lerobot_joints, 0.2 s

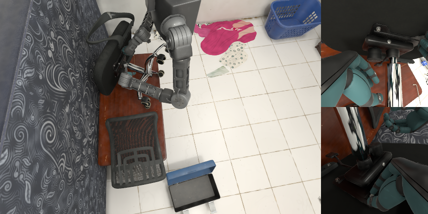R joints -17 24 -57 129 -45 -80 -14, 290 -102 690, 46 -65 -61, 62 72 -30, 0, tips 15 36 124, 16 57 125, 7 44 66, -10 41 59. L joints 2 41 -35 115 64 -73 33, 287 93 667, -69 -38 -62, -73 42 55, 22, tips 15 -29 124, 21 -66 126, 4 -66 125, -12 -66 122. Torso joints 244. Base. Camera 322 795 1839, -12 -32 -94, -95 32 1
{"right_j1.pos": -16.6, "right_j2.pos": 24.3, "right_j3.pos": -56.6, "right_j4.pos": 129.3, "right_j5.pos": -45.2, "right_j6.pos": -79.7, "right_j7.pos": -14.4, "right_grip.pos": 0, "right_thumb_x.pos": 14.9, "right_thumb_y.pos": 36.3, "right_thumb_z.pos": 124.5, "right_index_x.pos": 16.4, "right_index_y.pos": 57.2, "right_index_z.pos": 125.4, "right_middle_x.pos": 6.7, "right_middle_y.pos": 44.4, "right_middle_z.pos": 66.5, "right_ring_x.pos": -9.8, "right_ring_y.pos": 41.3, "right_ring_z.pos": 59.3, "left_j1.pos": 2.1, "left_j2.pos": 40.9, "left_j3.pos": -35.4, "left_j4.pos": 114.9, "left_j5.pos": 64.1, "left_j6.pos": -73.2, "left_j7.pos": 32.7, "left_grip.pos": 23, "left_thumb_x.pos": 15.2, "left_thumb_y.pos": -28.5, "left_thumb_z.pos": 124.3, "left_index_x.pos": 21.0, "left_index_y.pos": -65.6, "left_index_z.pos": 125.7, "left_middle_x.pos": 4.1, "left_middle_y.pos": -66.0, "left_middle_z.pos": 125.2, "left_ring_x.pos": -12.4, "left_ring_y.pos": -66.2, "left_ring_z.pos": 121.7, "t1.pos": 243.9, "forward.pos": 0.0, "left.pos": 0.0, "turn_left.pos": 0.0}

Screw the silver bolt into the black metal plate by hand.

{"right_j1.pos": -20.8, "right_j2.pos": 32.7, "right_j3.pos": -56.1, "right_j4.pos": 131.1, "right_j5.pos": -52.5, "right_j6.pos": -65.2, "right_j7.pos": 2.9, "right_grip.pos": 0, "right_thumb_x.pos": 15.9, "right_thumb_y.pos": 44.3, "right_thumb_z.pos": 121.5, "right_index_x.pos": 16.4, "right_index_y.pos": 50.2, "right_index_z.pos": 122.4, "right_middle_x.pos": 6.7, "right_middle_y.pos": 44.4, "right_middle_z.pos": 65.5, "right_ring_x.pos": -9.8, "right_ring_y.pos": 42.3, "right_ring_z.pos": 58.3, "left_j1.pos": 2.2, "left_j2.pos": 40.9, "left_j3.pos": -35.4, "left_j4.pos": 114.9, "left_j5.pos": 64.1, "left_j6.pos": -73.2, "left_j7.pos": 32.7, "left_grip.pos": 23, "left_thumb_x.pos": 15.2, "left_thumb_y.pos": -28.2, "left_thumb_z.pos": 124.4, "left_index_x.pos": 20.9, "left_index_y.pos": -65.6, "left_index_z.pos": 125.8, "left_middle_x.pos": 4.1, "left_middle_y.pos": -65.7, "left_middle_z.pos": 124.4, "left_ring_x.pos": -12.5, "left_ring_y.pos": -65.6, "left_ring_z.pos": 121.7, "t1.pos": 243.9, "forward.pos": 0.0, "left.pos": 0.0, "turn_left.pos": 0.0}
